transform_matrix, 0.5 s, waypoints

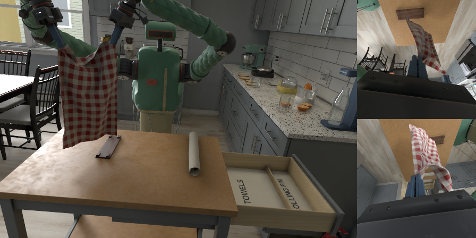R 837 -373 1366, 2 38 -93, -100 0 -2, 2. L 728 -201 1378, -2 -38 -92, 92 -36 13, 2. Base. Camera 1784 -22 1473, -92 10 -37, 8 99 8
right matrix: 0.007 -1.000 0.020 0.837 -0.926 0.002 0.377 -0.373 -0.377 -0.021 -0.926 1.366; gripper: 0.002
left matrix: 0.386 0.922 -0.023 0.728 0.848 -0.365 -0.384 -0.201 -0.362 0.128 -0.923 1.378; gripper: 0.002
base: 0.000 0.000 0.000

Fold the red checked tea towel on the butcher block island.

right matrix: 0.056 -0.997 0.045 0.888 -0.873 -0.027 0.487 -0.312 -0.485 -0.066 -0.872 1.372; gripper: 0.000
left matrix: 0.346 0.937 -0.041 0.833 0.809 -0.321 -0.492 -0.093 -0.474 0.137 -0.870 1.385; gripper: 0.000
